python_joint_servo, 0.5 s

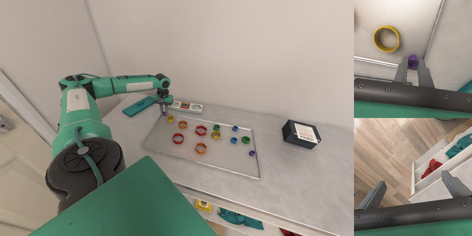R joints 146 80 -125 117 -73 104 -144, 430 -444 266, 0 0 -100, 0 100 0, 110. L joints 83 85 -92 94 89 -81 42, 491 608 32, -1 0 -100, -55 84 0, 19. Torso joints 553. Base. Head 48 41. Camera 110 63 553, 51 56 -65, 74 -67 0
right.servo_j([2.548, 1.392, -2.181, 2.040, -1.268, 1.816, -2.507])
right.gripper.move(0.110)
left.servo_j([1.442, 1.476, -1.614, 1.633, 1.550, -1.405, 0.738])
left.gripper.move(0.019)
torso.move(0.553)
base.move(0.000, 0.000, 0.000)
head.move(0.836, 0.712)

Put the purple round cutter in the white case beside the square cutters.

right.servo_j([2.543, 1.394, -2.185, 2.042, -1.274, 1.810, -2.508])
left.servo_j([1.514, 1.370, -1.593, 1.468, 1.570, -1.496, 0.678])
left.gripper.move(0.015)
torso.move(0.556)
head.move(0.835, 0.712)
